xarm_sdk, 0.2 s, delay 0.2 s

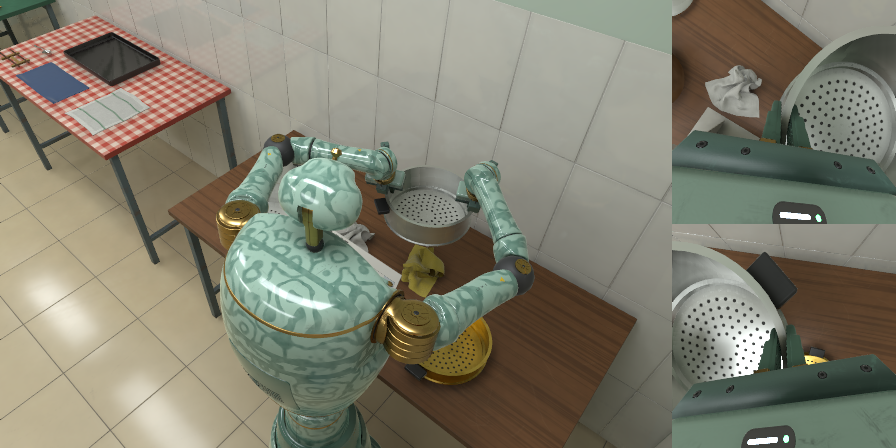R 627 -112 372, 39 15 -91, 32 -95 -2, 9. L 552 138 367, 48 12 -87, 30 -95 3, 9. Base. Camera -496 -478 1462, 54 43 -72, 61 -79 -1
right.set_servo_cartesian([627.1, -112.2, 371.9, -179.0, -24.6, 18.3])
right.set_gripper_position(68)
left.set_servo_cartesian([552.0, 137.9, 366.9, 177.9, -29.9, 18.4])
left.set_gripper_position(72)
base.move(0.0, 0.0, 0.0)

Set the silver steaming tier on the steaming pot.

right.set_servo_cartesian([628.1, -113.4, 373.6, -180.0, -24.8, 16.5])
right.set_gripper_position(0)
left.set_servo_cartesian([550.5, 135.9, 367.8, 179.1, -29.8, 17.6])
left.set_gripper_position(0)
base.move(-10.8, 51.4, 2.5)
